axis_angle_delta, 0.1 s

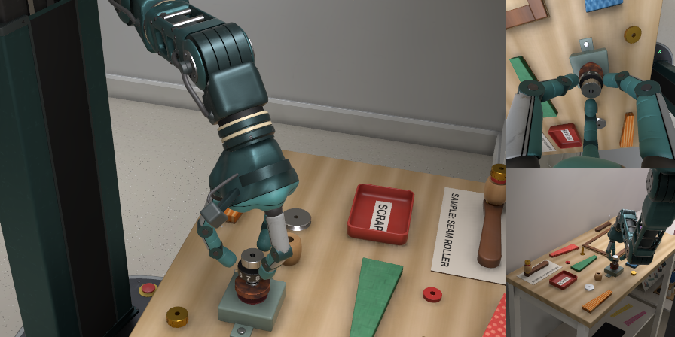R 486 -278 89, 0 0 -100, -89 45 0, 39, tips 0 -27 153, 25 14 153, -24 14 152. Base. Camera 853 -910 707, -42 72 -56, 86 51 0

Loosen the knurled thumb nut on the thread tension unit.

position: 0.0 0.0 0.0; rotation: 0.27 -0.37 -0.89 0.1; gripper: 3.7; thumb: 0.0 0.3 0.0; index: -0.2 -0.2 0.0; middle: 0.2 -0.1 0.0
base: 0.0 0.0 0.0
